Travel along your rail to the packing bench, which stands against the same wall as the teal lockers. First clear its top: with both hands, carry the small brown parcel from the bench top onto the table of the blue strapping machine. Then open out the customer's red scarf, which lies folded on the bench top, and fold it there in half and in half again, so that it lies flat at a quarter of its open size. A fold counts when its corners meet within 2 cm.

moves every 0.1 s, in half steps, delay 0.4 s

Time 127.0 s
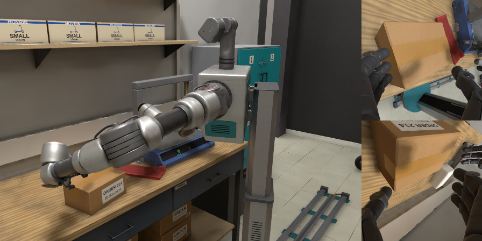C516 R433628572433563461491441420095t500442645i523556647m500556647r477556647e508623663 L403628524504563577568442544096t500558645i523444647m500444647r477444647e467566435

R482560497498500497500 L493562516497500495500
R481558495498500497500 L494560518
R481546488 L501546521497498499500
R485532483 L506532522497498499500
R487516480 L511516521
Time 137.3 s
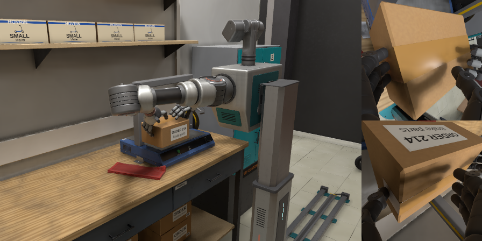C516 R500611660430567476470441425099t500439644i523556647m500556647r477556647e595618719 L474612633519566573573441534097t500557645i523443647m500443647r477443647e454553510

Li500518501r500517501 B500491486
B500492488
B500493490
Li500518501 B500495492
B501496494
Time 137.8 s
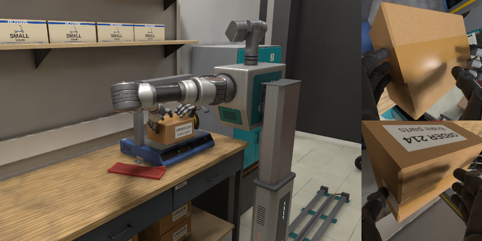C516 R508611669428567479466441426099t500439645i523556647m500556647r477556647e605618723 L480612643523566571575441530096t500557645i523443647m500444647r477444647e453553522

Rt500535500 Li500519501 B500498496
B499499498
B501498497
Lr500517501 B501496494
Rt500535499 B500495493
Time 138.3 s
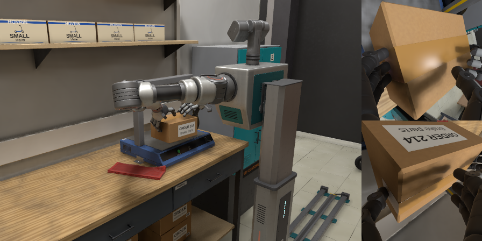C516 R511611674428567481464441427099t500439645i523556647m500556647r477556647e610618725 L483612648525566571576441528096t500557645i523444647m500444647r477444647e453553527

hold
Rt500536499 Li500519500
hold
hold
Lm500518501
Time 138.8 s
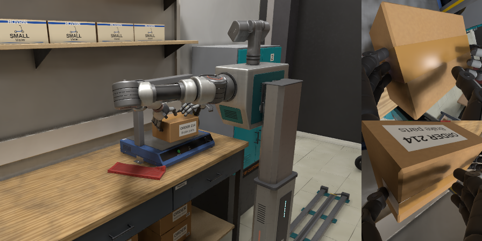C516 R514611676428567483463441428099t500439645i523556647m500556647r477556647e613618725 L485612651526566570576441527096t500557645i523444647m500444647r477444647e453553531

hold
Rt500534499 Li500518501
hold
hold
L517496511
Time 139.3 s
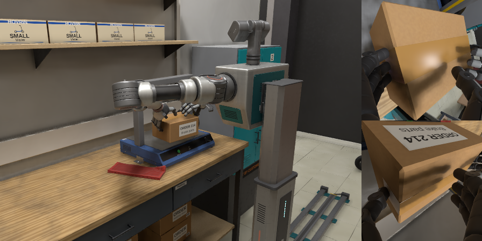C516 R513611676428567483463441428098t500440644i523556647m500556647r477556647e613618726 L484612651526566570576441527096t500558645i523444646m500444647r477444647e453553531

R488496496496494507500 L517498520505504496500
R490498511 L519498532
R489502530495492509500 L521500551505502496500
R487504547495488509500 L520504566506500496500
R487506561495486506500t500533500 L519506582506498496500
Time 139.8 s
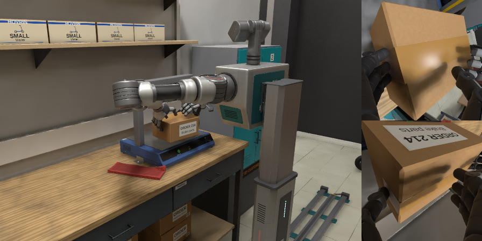C516 R513611677428567483463442428098t500440644i523556647m500556647r477556647e614618726 L484612652526566570576441527096t500558645i523444646m500444647r477444647e452553532

R484508571495488506500 L522506590506496496500
R484510571496488507500 L522506590506496496500
R486510563496488507500 L521508582506498496500i500518502e488486599
R489512544496490507500 L520512566506500496500
R489516526495492509500 L519514550506500496500
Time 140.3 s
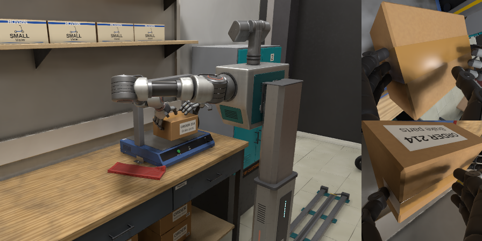C516 R512614694429567479467441426098t500440644i523556647m500556647r477556647e623615731 L485614667522566571575442531096t500558645i523444646m500444647r477444647e446549552

R488520505495492506500t500533500 L517518533
R488520492 L517520520
R490520484 L516518513i500518501
R491516482 L517514511
R491510482 L517508511
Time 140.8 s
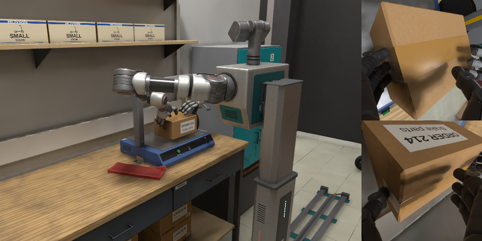C516 R512620709430567475471441425098t500440644i523556647m500556647r477556647e629613732 L486620681519567572573442535096t500558645i523444647m500444647r477444647e445547569

R491504482 L518504514
R490500484t500532500
hold
hold
R493498487 L515496510
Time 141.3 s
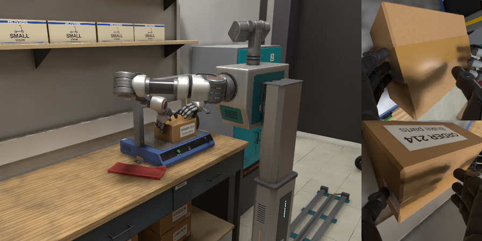C516 R512624709430567475471441425097t500440645i523556647m500556647r477556647e630615731 L485625681518567572573442535096t500558645i523444647m500444647r477444647e444550570

R496498491 L512496506
R502498496t500530500 L506494501
R508494502 L501492494m500515500
R513488502t500525500 L502488487i500513500r500512500e500512473
R519484498t500519500 L505484482i500509500m500509500r500508500e501516467
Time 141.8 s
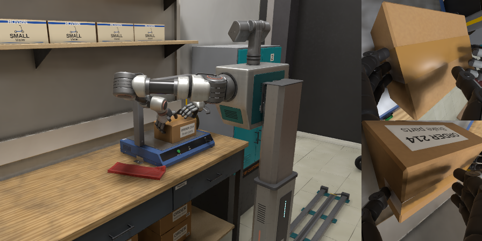C516 R512624709430567475471441424094t500443645i523556647m500556647r477556647e631615731 L485625680518566572573442535094t500558645i523446647m500446647r477446647e444550569

R525472490t500513500 L511474474i500505500m500505500r500504500
R531460482t500506500 L520462470i500502500m500501500r500501500
R537452476t500500499 L527454464i500491500m500491500r500492500
R541446472t500495499 L531448462i500488499m500488499r500489499
R542444470t500486499 L533444461i500489499m500489499r500490499
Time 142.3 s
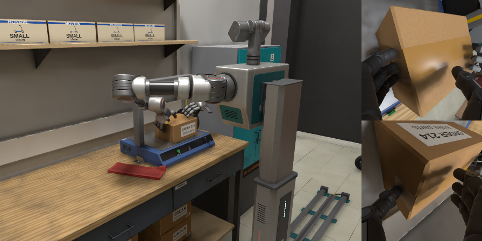C516 R517622710429565473473439425077t500461647i523556647m500556647r477556647e636614732 L485621676521565573573440532083t500558645i523457647m500457647r477456647e445551562

R542446474t500483499 L532446463r500494499
R534458481t500485499 L525458472m500497500
R522472487 L518472482r500498500
R510484494 L508486493
L501496498
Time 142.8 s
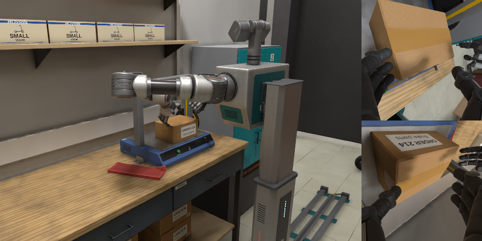C516 R528607703428564473474439425085t500452646i523556647m500556647r477556647e641609735 L493607666521564574573440532095t500558645i523445647m500445646r477446647e447547551

hold
hold
hold
B499506503
B498518507
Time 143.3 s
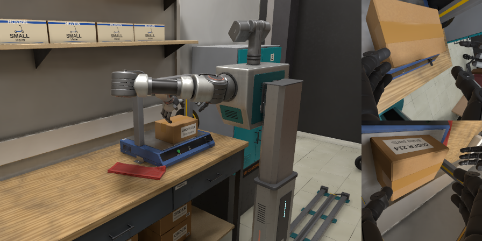C516 R531603701429564472474439425094t500443645i523556647m500556647r477556647e642607736 L495603663521564574573440532096t500557645i523445647m500444647r477444647e447546548

B498531512
B497541517
B496550521
B497557524
B498561526
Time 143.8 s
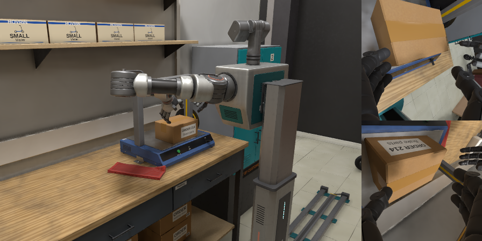C516 R525603696429564471476438425095t500443645i523556647m500556647r477556647e635607732 L491603657519565574573440534096t500557645i523445647m500444647r477444647e444546540

B499562526
B500561525
B501556523
B503549521
B503541517
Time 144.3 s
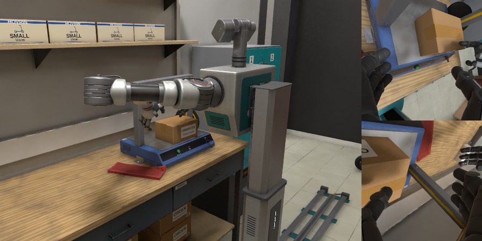C516 R495603664432564464483439423095t500443645i523556647m500556647r477556647e601607711 L464603622513564576569440540096t500557645i523445647m500444647r477444647e429546502

R504502508499500502500 B502531513
B502518508
hold
hold
hold
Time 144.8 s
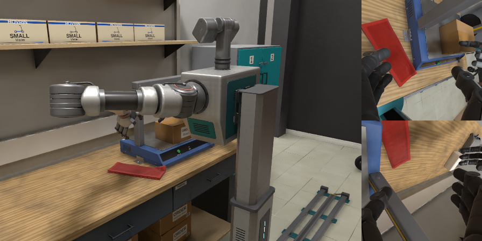C516 R470603639435564460488439422095t500443645i523556647m500556647r477556647e574608694 L443604594507564577566439545096t500557645i523445647m500444647r477444647e417546473

hold
hold
hold
hold
hold
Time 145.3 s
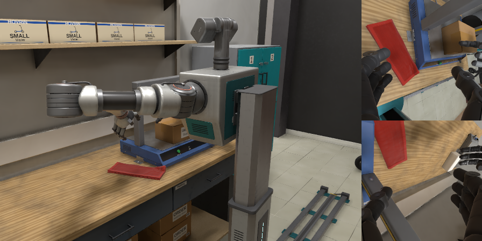C516 R470603639435564459489439422095t500443645i523556647m500556647r477556647e572608693 L443603594507564576566440545096t500557645i523445647m500444647r477444647e417546471

R503500502
hold
R498500499 Li500499500
Lt500504501i500492499m500497501r500492500
Lt500507502i500475496m500491501r500476496
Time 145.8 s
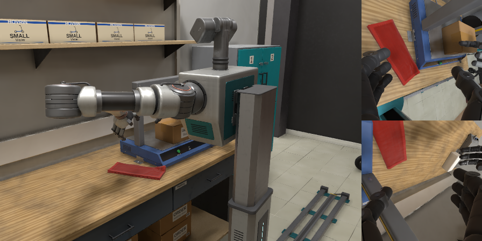C516 R470603638435564459489439422095t500443645i523556647m500556647r477556647e572608693 L442603594507564576566440545096t500557645i523445647m500444647r477444647e417546471

Lt500514501i500463489m500486501r500464489
Lt500514499i500466486m500486499r500467486
Lt500509499i500478487r500477487
Lt500505499i500489492
Lt500503500i500495495r500494495
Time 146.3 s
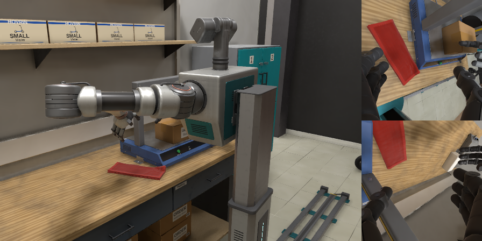C516 R469603638435564459489439422095t500443645i523556647m500556647r477556647e572608693 L442603593507564576566440545113t500565646i523421643m500435648r477421643e417546471

Lt500502500r500498498
Rt500499500i500501500r500501500
Rt500496500i500509499m500504500r500509499 Lr500498498
Rt500493501i500522496m500510500r500522496
Rt500485500i500535489m500515500r500534490
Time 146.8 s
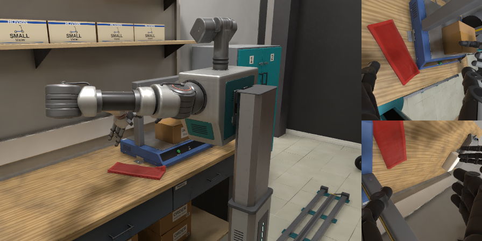C516 R469603638435564459489439422095t500443645i523556647m500556647r477556647e572608693 L442603593507564576566440545126t500575645i523399630m500426646r477398630e417546471

Rt500486500i500532487m500514500r500534486
Ri500522488r500522488 Li500500501
Rt500495499r500510493
Rt500497499i500506496r500507495
Li500501500
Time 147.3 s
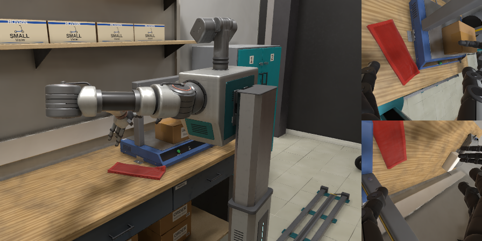C516 R469603638435564459489439422118t500433646i523584641m500569647r477584641e572608693 L442603593507564576566440545126t500576645i523398629m500426646r477399631e417546471

Rt500503500i500503498m500497500 L499502502t500497500m500504500r500499499
R501504496502498497500t500509500m500491500 L499508504496498499500t500491500m500509500
R503508490508496493500t500512500i500501499m500489499 L501514508491496498500t500489499m500512500
R506514482513494490500t500511500m500490499 L505526516486494499500t500490499m500512500r500498498
R511520473515492487500t500508499m500490499 L507538523481492498500t500492499m500511500
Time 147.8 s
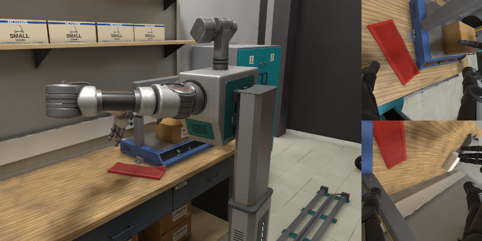C516 R469603638435564459489439422126t500426645i523602630m500573647r477602629e572608693 L442604593507564576566440545126t500575645i523400631m500427647r477399631e417546471

R511526466519490482500t500506500m500489500 L509546527477488497500t500493500m500512500
R512530461523488480500t500505500m500488500 L509552530472486496500t500494500m500512500
R514530460524488478500t500506500m500488500 L508554532471486498500t500493500m500511500e480492601
R515528461524488478500t500507500m500488500 L508554532471488498500t500492500m500505500e488490607
R515528461524486478500t500508500m500488500 L508554532471488498500t500492500m500504500e493500603
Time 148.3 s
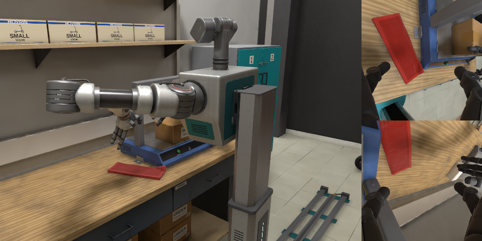C516 R472608632445575464488450414097t500440645i523601631m500556647r477603629e563606693 L443612598503575566561446558097t500560645i523402633m500446647r477400632e412544486

R515530461524486478500t500509500m500488500 L510554533471486498500t500491500e498510603
R514530460524488478500t500509500m500488500 L510554533471486498500t500502500e504514599
R515530458524488478500t500509500m500488500e424478477 L510556533472488496500t500496500i500497497m500513499r500499499e509516596
R515530458524488478500t500509500m500488500e426462481 L508556532472488496500t500499500i500495496m500501500r500497497
R514530460523488480500t500509500m500489500e427462473 L508554532471486498500t500495499m500498500r500497497
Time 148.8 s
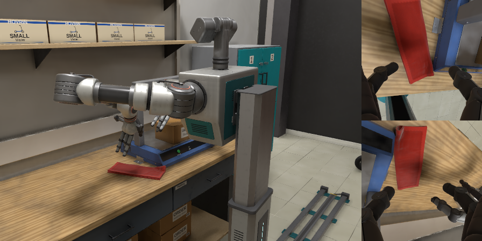C516 R476617621465591479492475404070t500449645i523601631m500537647r477603629e545602689 L446628607498590543551463578077t500551645i523402633m500456647r477400632e408545514

R515530458523488480500t500511500m500495500e425462469 L508554532471486498500t500495499
R514528460523488480500t500512500m500496500e426460465 L508556532474488497500m500497500r500497497
R513526464522486482500t500512499e434462461 L507556531477490497500t500498500
R512524469518486484500t500513499m500498500e444464464 L506556525480490497500r500497498
R508518476514484488500t500504499m500494499e455462473 L505556516486492499500
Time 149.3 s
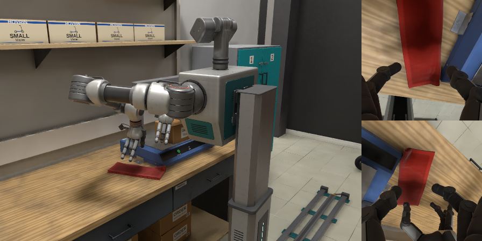C516 R481626610485599499501499400042t500462646i523601631m500522647r477603629e524594682 L448644615498599516539486591071t500547645i523399631m500458647r477401632e413551540

R507510485511482493500t500509497i500499500m500484494r500496504e467460484 L504554511490496500500r500497497
R503504492505484497500t500504500i500502498m500501500r500500499e479464494 L502548507
R501502498501486498500t500504499i500502498m500498499r500499500e490472500 L500542503
R500500500500488500500t500509498i500501499m500492497r500496503e494476501 L500530500
R500498500500494500500t500501501i500503498m500505502r500502499 L500518500
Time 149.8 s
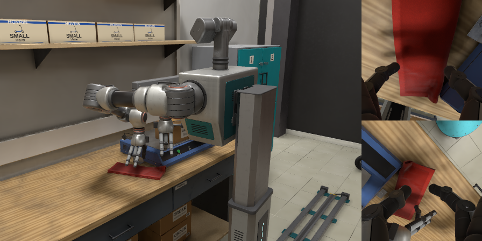C516 R484632603497599515516515402021t500475644i523600632m500514645r477602630e509583674 L450659621500600498532502595070t500545645i523398630m500457647r477399630e419562555

R501500498500498500500r500502499e497490500 L500508500
R500500500r500503498
Ri500503497
hold
Rm500501500
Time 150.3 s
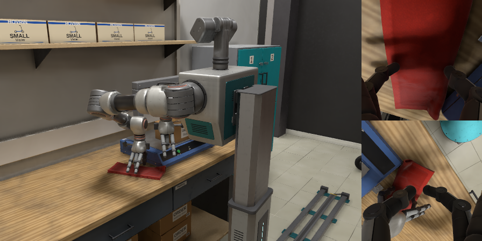C516 R484632603496599516524516404016t500481644i523600632m500515646r477602630e507577674 L450667621500600498532502595070t500545645i523398630m500457647r477398629e421567556

L500506500
L500510500
L500512500
L500512500
L500512500
L500510500
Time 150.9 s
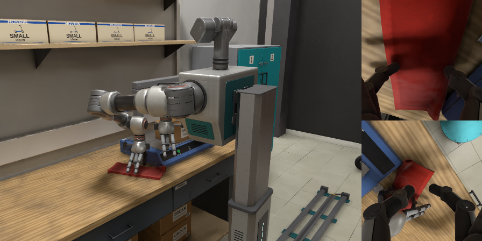C516 R484632603496599516524516404022t500479645i523603629m500519647r477602630e507577674 L450667621499600498532502595070t500545645i523398630m500457647r477398629e421568556

L500512500
L500514500
L500498500
hold
L500504500
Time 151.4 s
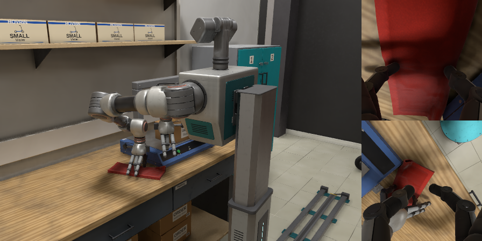C516 R484632603496599516524516404022t500479645i523603629m500519647r477602630e507577674 L450670621499600499532502595070t500545645i523398630m500457647r477398629e422570557

L498502499
hold
L500502500
L498502496500496500500
L487502477500486500500
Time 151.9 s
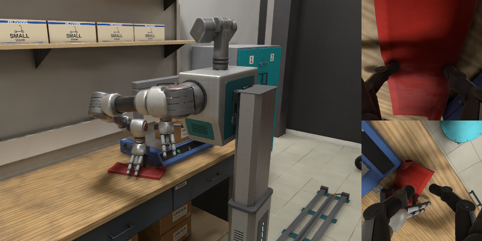C516 R484632603496599516524516404022t500479645i523603629m500519647r477602630e507577674 L450670621500600499532501595070t500545645i523398630m500457646r477398629e421569556

L476502459500476500500
R498500499 L471502447500470500500
L469502443497466500500m500499500
L469502443497466500500
L469502443498466499500
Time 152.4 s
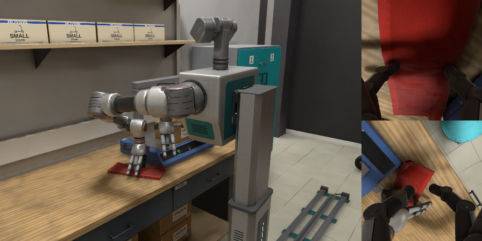C516 R484632603496599516524516404022t500479645i523603629m500519647r477602630e507577674 L448670618499600499525501597070t500545645i523398630m500458647r477398629e419569552

L472502442500466500500t500499500m500498500
L476502440499466502500
L478502437497466500500
L480502438498466499500m500498501e487488449
L480502438500466500500
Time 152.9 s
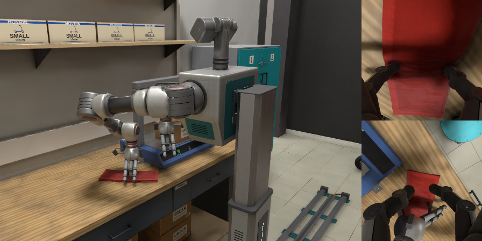C516 R484632603496599516524516404022t500479645i523603629m500519647r477602630e507577674 L441670604500600498497502600070t500545645i523398630m500458646r477398629e414567541

L481502440500464500500
L486502441498464499500
L490502441498466499500
L492502443500466500500t500500501
L493502444499464502500m500499500
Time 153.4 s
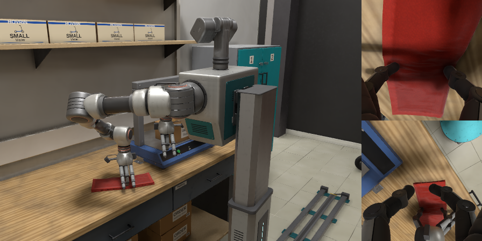C516 R484632603496599516524516404022t500479645i523603629m500519647r477602630e507577674 L434670587500600499462501592070t500544645i523398630m500457647r477398629e409564522

L493502444497466500500
L494498449498470499500
L496484469500482500500
L499472489500492500500e500478484
L501480498t500500499m500500499
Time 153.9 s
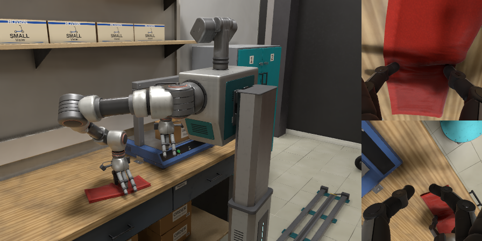C516 R484632603496599516524516404022t500479645i523603629m500519647r477602630e507577674 L432670573501600499436501577070t500544645i523398630m500457647r477398629e408563510

hold
hold
hold
L497490500
L496480499500502500500
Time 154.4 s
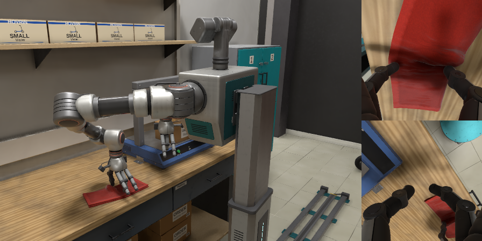C516 R484632603496599516524516404022t500479645i523603629m500519647r477602630e507577674 L431666566501600499425502567070t500544646i523398630m500457647r477398629e408560502

L485476490500506500500
L469476481500512500500
L448488469498520499500e507498455
L431500461500526500500e511510440
L429506457500528500500
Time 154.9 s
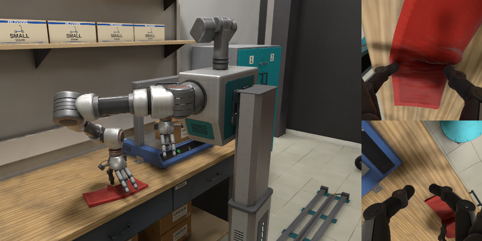C516 R484632603496599516524516404022t500479645i523603629m500519647r477602630e507577674 L430663565501600499426502568070t500544645i523398630m500457646r477398629e408558499

L434506461500526500500
L449504471500520500500
L468502483499514502500
L485502493
hold
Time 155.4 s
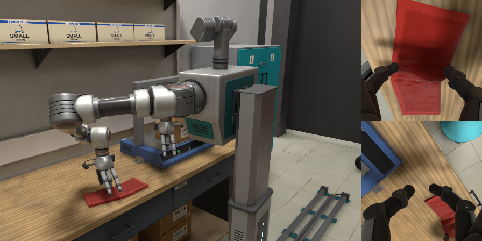C516 R484632603496599516524516404022t500479645i523603629m500519647r477602630e508577674 L416661557501600498441502580070t500544645i523398630m500457646r477398629e411558488

L500500500
hold
hold
L500506500
L500512500
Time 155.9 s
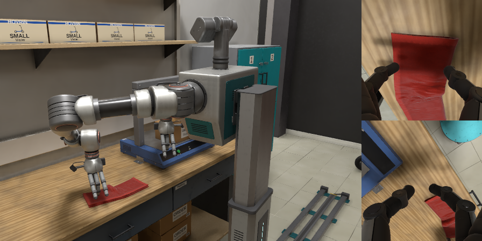C516 R484632603496599516524516404022t500479645i523603629m500519647r477602630e508577674 L408662553501600498450503586070t500544645i523398630m500457646r477398629e412559484

L500518500
L500522500
L500524500
L500524500
L500520500
L500514500
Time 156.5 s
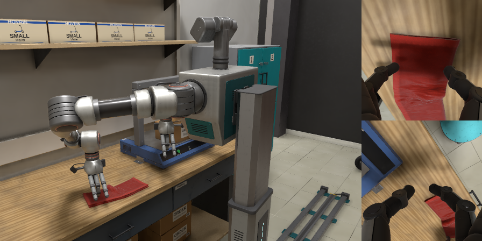C516 R484632603496599516524516404022t500479645i523603629m500519647r477602630e508577674 L408665553501600498450503586070t500544645i523398630m500457646r477398629e411560485

L500506500
hold
hold
Lm500500501
L499502494500496500500
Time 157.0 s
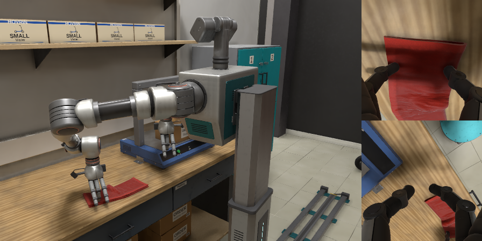C516 R484632603496599516524516404022t500479645i523603629m500519647r477602630e508577674 L408670553501600498450502586070t500544645i523398630m500457646r477398629e411563487

L498502483500490500500t500501501
L497502475500486500500
L495502471500484500500
L495502471500484500500
L498502470500482500500
L501502470500480500500
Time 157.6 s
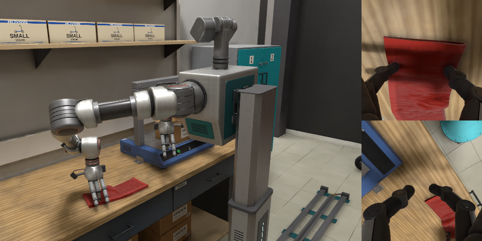C516 R484632603496599516524516404022t500479645i523603629m500519647r477602630e508577674 L408670550501600498445502584070t500545645i523398630m500457647r477398629e412562484

L503502470500478500500m500499500
L504496475498480499500t500499500
L504482482498486499500
L502470491t500499499e505482484
L500464497500498500500e505480484
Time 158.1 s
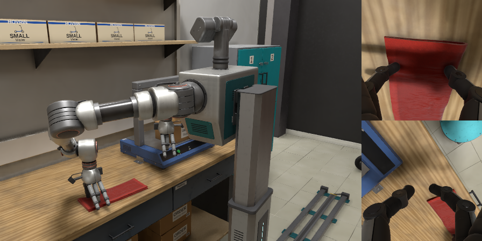C516 R484632603496599516524516404022t500479645i523603629m500519647r477602630e508577674 L407670543501600499432502573070t500545645i523398630m500458647r477398629e415562476

L499470502e504488488
Le501492496
L500498500
hold
hold
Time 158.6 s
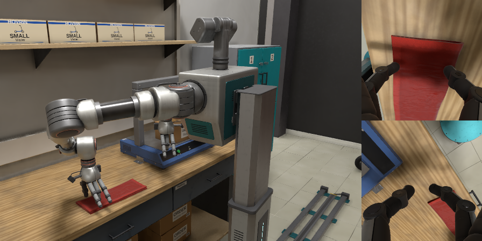C516 R484632603496599516524516404022t500479645i523603629m500519647r477602630e507577674 L408663539501600498425502567069t500544645i523398630m500457647r477398629e416559471

R495506494500496500500 L501500498t500494501m500505500
R487514485498492499500 L502500494t500489501m500511500
R477526474497488498500 L503500490502502501500t500488500m500512500
R469536465494482498500 L504500485t500488500m500512500
R459544455494476498500 L506500482502502501500t500488500m500513500
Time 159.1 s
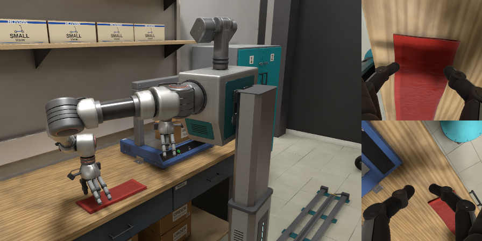C516 R484632603496599516525516404022t500479645i523603629m500519647r477602630e507577674 L408662539501600498425502567069t500544645i523398630m500457647r477398629e416558471

R453550450492474497500 L508500481t500488500m500512500
R452552447492474497500 L506500479502502501500t500494499i500500499m500509498r500501501
R452552447491472498500 L506500479502504501500t500498500i500499499m500502500r500499500
R451552446491472498500 L506500479t500497499m500504499e517510472
R451552449491472498500 L506500479502502501500t500490497i500500499m500514495r500504503
